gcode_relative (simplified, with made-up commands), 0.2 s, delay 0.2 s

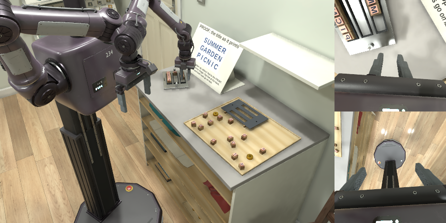R 306 -30 426, 0 0 -100, 0 -100 0, 110. L 64 633 84, 0 0 -100, 95 33 0, 30. Base. Camera 887 -610 1004, -48 62 -62, 81 59 -4

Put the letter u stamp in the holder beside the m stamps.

T2 G91 G1 X51.0 Y-32.4 Z0.3 A-0.1 B-0.4 C-7.1 S29.9
